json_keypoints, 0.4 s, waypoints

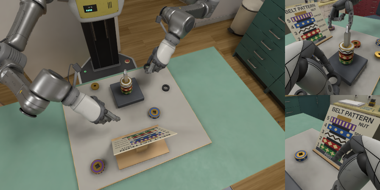R 736 -100 934, -19 46 -86, 92 40 1, 49, tips 11 6 134, 16 96 135, 7 47 80, -11 43 71. L 576 109 927, -25 -43 -87, -87 49 0, 20, tips 15 -24 122, 18 -71 124, 7 -48 71, -11 -45 63. Base. Camera 1077 -111 1561, -49 20 -84, 34 94 3
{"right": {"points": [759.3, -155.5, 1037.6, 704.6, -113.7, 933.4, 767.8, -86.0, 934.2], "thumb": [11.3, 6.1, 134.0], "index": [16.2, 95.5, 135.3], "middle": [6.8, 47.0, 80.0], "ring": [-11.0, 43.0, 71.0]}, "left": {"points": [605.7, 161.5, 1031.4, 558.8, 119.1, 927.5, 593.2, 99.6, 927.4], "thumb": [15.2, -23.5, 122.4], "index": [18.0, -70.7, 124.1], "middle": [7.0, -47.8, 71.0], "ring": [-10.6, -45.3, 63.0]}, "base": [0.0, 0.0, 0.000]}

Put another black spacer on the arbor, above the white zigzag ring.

{"right": {"points": [758.9, -155.6, 1037.9, 704.1, -113.8, 933.7, 767.5, -86.0, 934.5], "thumb": [11.4, 5.7, 133.8], "index": [16.3, 94.7, 135.2], "middle": [6.9, 47.1, 79.6], "ring": [-11.0, 43.0, 71.1]}, "left": {"points": [650.4, 97.8, 1097.4, 610.0, 51.6, 993.6, 631.1, 39.6, 993.5], "thumb": [15.2, -28.4, 121.0], "index": [18.2, -65.6, 122.0], "middle": [7.0, -48.1, 71.7], "ring": [-10.6, -45.7, 63.0]}, "base": [-0.1, 0.0, 0.000]}
